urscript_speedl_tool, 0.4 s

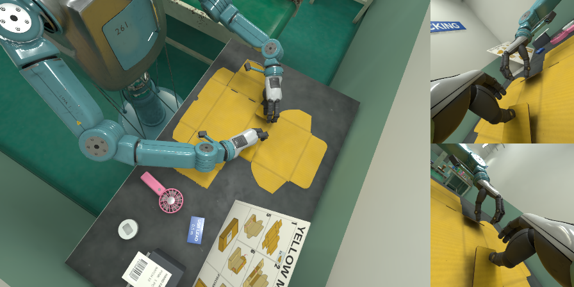R 162 728 265, 48 85 22, 77 -53 35, 37, tips 18 22 124, 21 75 125, 4 74 125. L 221 728 362, 3 85 -53, -6 53 85, 37, tips 17 -22 125, 21 -75 125, 4 -74 125. Base. Camera 1581, 4 94 33, 100 -4 0

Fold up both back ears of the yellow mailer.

speedl(in_tool([-0.005, 0.001, -0.015, 0.00, 0.00, 0.00]), a=5) # right
rq_move(137) # right
set_thumb([-0.003, -0.007, 0.000]) # right
set_index([0.000, 0.000, 0.000]) # right
set_middle([0.000, 0.000, 0.000]) # right
speedl(in_tool([-0.004, 0.000, -0.014, 0.00, 0.00, 0.00]), a=5) # left
rq_move(136) # left
set_thumb([-0.005, 0.007, 0.000]) # left
set_index([0.000, 0.000, 0.000]) # left
set_middle([0.000, 0.000, 0.000]) # left
set_base([0.000, 0.000, 0.000])
